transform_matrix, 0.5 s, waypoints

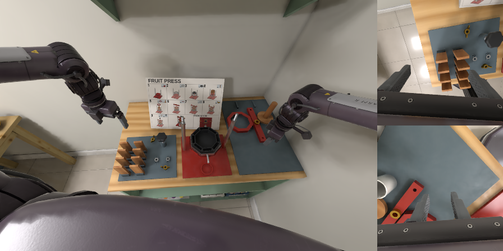R 538 -299 130, 0 0 -100, -87 49 0, 40. L 412 400 249, 0 0 -100, 0 -100 0, 110. Base. Head 11 54. Camera 128 15 732, 57 11 -82, 19 -98 0
right matrix: -0.492 -0.871 0.004 0.538 -0.871 0.492 0.002 -0.299 -0.003 -0.002 -1.000 0.130; gripper: 0.040
left matrix: 1.000 0.000 -0.002 0.412 0.000 -1.000 -0.001 0.400 -0.002 0.001 -1.000 0.249; gripper: 0.110
base: 0.000 0.000 0.000
head: 0.196 0.950

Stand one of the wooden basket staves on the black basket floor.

left matrix: 0.854 -0.521 -0.002 0.357 -0.520 -0.852 0.058 0.441 -0.032 -0.048 -0.998 0.230
